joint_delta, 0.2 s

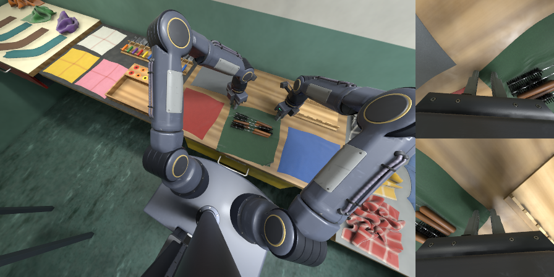R joints -12 53 0 78 -24 55 -27, 555 -96 833, 0 0 -100, 81 -58 0, 22. L joints 5 46 19 92 -42 55 6, 507 145 833, 0 0 -100, -52 -85 0, 25. Torso joints 473. Base. Head 30 66. Camera 25 30 1464, 35 20 -92, 50 -87 0

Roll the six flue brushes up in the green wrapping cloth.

R497501499505500498505499 L497500500503500499504499 B500500500
